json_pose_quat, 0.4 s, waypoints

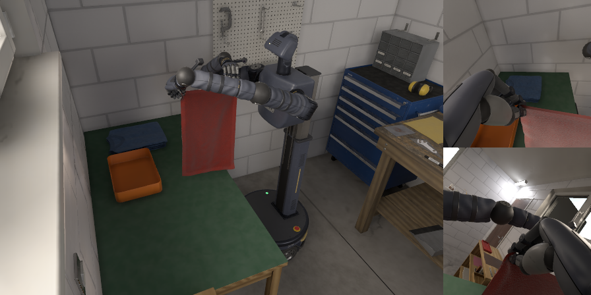R 344 34 708, 19 75 -64, 15 62 77, 0, tips 14 42 124, 22 52 126, 4 45 124, -13 47 122, -27 49 109. L 615 27 708, -34 -36 -87, -46 87 -18, 0, tips 16 -40 125, 22 -52 126, 3 -45 124, -12 -47 122, -28 -49 109. Base. Camera 1007 1296 1333, -35 -74 -58, -91 42 1
{"right": {"position": [0.344, 0.034, 0.708], "rotation": [0.055, 0.110, 0.898, 0.422], "gripper": 0.000, "thumb": [0.014, 0.042, 0.124], "index": [0.022, 0.052, 0.126], "middle": [0.004, 0.045, 0.124], "ring": [-0.013, 0.047, 0.122], "little": [-0.027, 0.049, 0.109]}, "left": {"position": [0.615, 0.027, 0.708], "rotation": [0.214, 0.210, -0.944, 0.141], "gripper": 0.000, "thumb": [0.016, -0.040, 0.125], "index": [0.022, -0.052, 0.126], "middle": [0.003, -0.045, 0.124], "ring": [-0.012, -0.047, 0.122], "little": [-0.028, -0.049, 0.109]}, "base": [0.000, 0.000, 0.000]}

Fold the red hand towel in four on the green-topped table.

{"right": {"position": [0.343, 0.034, 0.709], "thumb": [0.019, 0.073, 0.108], "index": [0.019, 0.031, 0.117], "middle": [0.005, 0.038, 0.120], "ring": [-0.013, 0.048, 0.122]}, "left": {"position": [0.615, 0.028, 0.708], "rotation": [0.215, 0.210, -0.943, 0.141], "thumb": [0.019, -0.075, 0.107], "index": [0.018, -0.031, 0.117], "middle": [0.005, -0.038, 0.120]}}
